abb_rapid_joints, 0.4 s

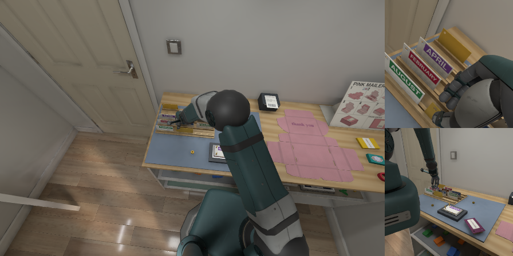R joints -52 52 96 -1 23, 419 505 111, -20 13 -97, 82 56 -9, 15, tips 15 32 124, 21 62 125, 4 62 126. Torso joints 756. Base. Head 26 57. Camera 2 204 875, 48 24 -84, 44 -90 0
MoveAbsJ [-52.1,51.7,95.9,-1.2,22.8], vmax, fine, tool0;
g_MoveTo 15.0;
Set_thumb [15.3,31.9,124.0];
Set_index [21.1,62.1,125.2];
Set_middle [4.5,61.5,125.7];
Set_torso [756.5];
Set_base [0.0,0.0,0.0];
Set_head [26.1,57.3];

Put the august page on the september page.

MoveAbsJ [-55.4,56.2,91.3,-6.9,23.7], vmax, fine, tool0;
g_MoveTo 15.2;
Set_thumb [15.3,31.7,124.0];
Set_index [21.1,62.2,125.1];
Set_middle [4.5,61.7,125.8];
Set_base [-0.1,0.0,0.0];
Set_head [26.0,57.3];
